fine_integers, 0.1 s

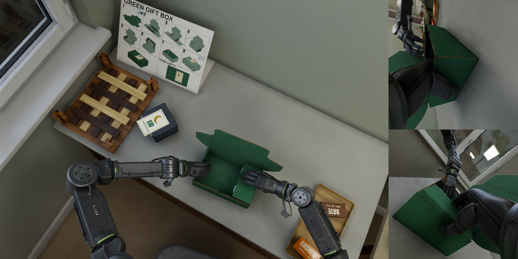R 492 -102 76, 15 46 -87, 5 88 48, 59, tips 13 5 105, 18 76 106, 3 76 105, -10 76 102, -23 77 91. L 508 103 24, 57 -2 -82, 7 100 3, 4, tips 10 -31 103, 17 -47 104, 3 -48 104, -10 -49 101, -23 -48 92. Base. Camera 154 18 1316, 36 12 -93, 31 -95 0
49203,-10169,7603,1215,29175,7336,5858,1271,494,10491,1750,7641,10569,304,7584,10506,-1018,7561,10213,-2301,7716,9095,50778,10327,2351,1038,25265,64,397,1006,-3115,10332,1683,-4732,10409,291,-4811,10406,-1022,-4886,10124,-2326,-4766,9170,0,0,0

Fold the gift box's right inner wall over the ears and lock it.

49260,-10030,6710,1197,29015,4177,5581,1267,743,10493,1754,7555,10565,298,7633,10502,-1021,7373,10223,-2285,7531,9179,50910,10335,2099,1017,25213,20,0,1445,-5830,8997,1663,-3460,9868,348,-4153,10105,-1006,-4713,10053,-2270,-4537,9104,4,7,5
